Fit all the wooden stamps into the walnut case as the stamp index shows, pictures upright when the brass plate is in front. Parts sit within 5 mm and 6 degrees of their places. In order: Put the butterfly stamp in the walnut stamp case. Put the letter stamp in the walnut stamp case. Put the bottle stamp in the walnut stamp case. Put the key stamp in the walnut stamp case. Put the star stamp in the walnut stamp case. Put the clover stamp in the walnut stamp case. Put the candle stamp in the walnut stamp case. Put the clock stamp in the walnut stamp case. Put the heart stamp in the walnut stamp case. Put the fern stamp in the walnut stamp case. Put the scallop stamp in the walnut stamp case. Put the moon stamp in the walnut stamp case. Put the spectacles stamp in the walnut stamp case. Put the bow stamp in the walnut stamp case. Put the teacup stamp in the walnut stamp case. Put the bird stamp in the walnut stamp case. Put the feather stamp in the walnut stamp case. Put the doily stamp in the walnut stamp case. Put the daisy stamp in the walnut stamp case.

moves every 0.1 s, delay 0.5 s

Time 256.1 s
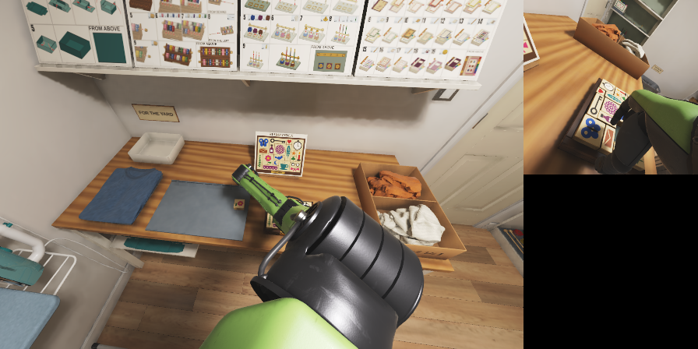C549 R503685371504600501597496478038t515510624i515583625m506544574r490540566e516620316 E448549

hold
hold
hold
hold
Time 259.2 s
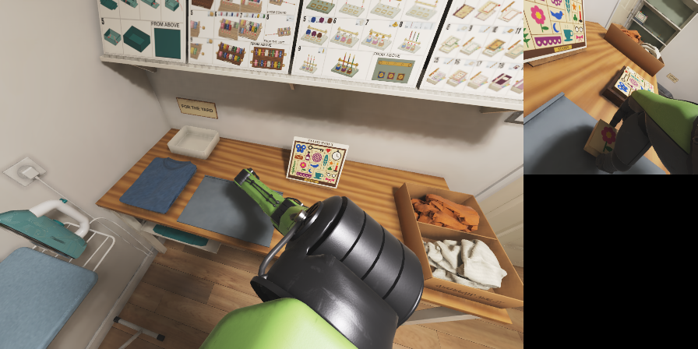C549 R504688371502600501598498480031t515514625i515578625m506544572r490540564e517621316 E448549

R509500498501468501500
R508500498501468500500
R508500497500469499500
R508500497500470498500
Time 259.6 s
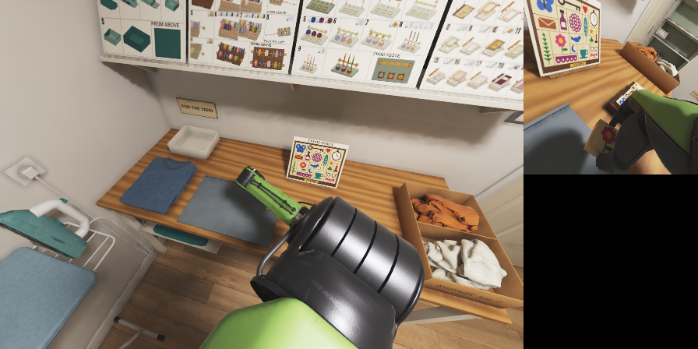C549 R507681370498600505599502512031t515514625i515577626m506544571r490540564e534622309 E448549

R508500498500470497500
R507500498501471497500
R505500498501475497500
R504500498500479497500
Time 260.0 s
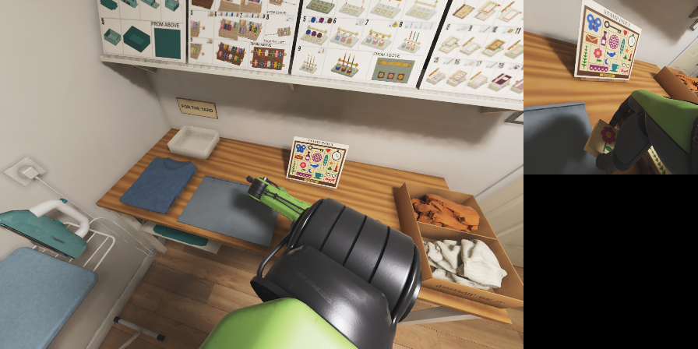C549 R512681369495600503579502562031t515514625i515577626m506544571r490540564e550619304 E448549

R504501498500482497500
R503501499500488498500
R501500500
R499500500500499501500
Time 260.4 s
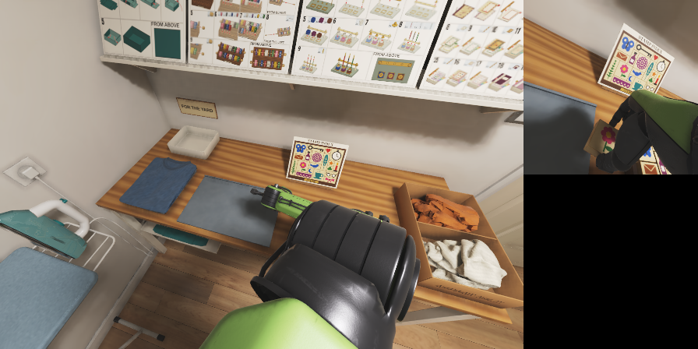C549 R515681368498600503550498587031t515514625i515577626m506544571r490540564e562613302 E448549

hold
R500499499
hold
hold
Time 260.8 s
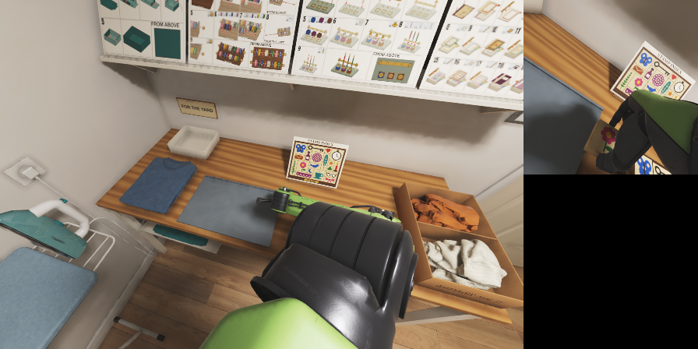C549 R516681368502600503529497596031t515514625i515577626m506544571r490540564e566609302 E448549

B496500500
R500500500 B485500501
R501500499500500500500 B471500503
B457499509
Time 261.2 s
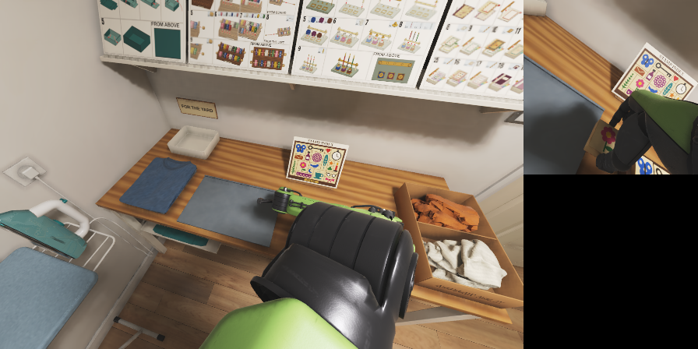C549 R516681367501600503528497596031t515514625i515577626m506544571r490540564e567609302 E448549

B447499511
B443499509
B445499508
B451498508
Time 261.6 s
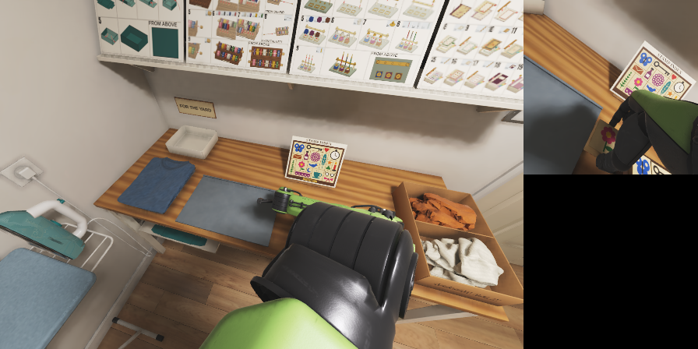C549 R517682367502600503529497596031t515514625i515577626m506544571r490540564e570609299 E448549

B461498507
B475498503
hold
hold
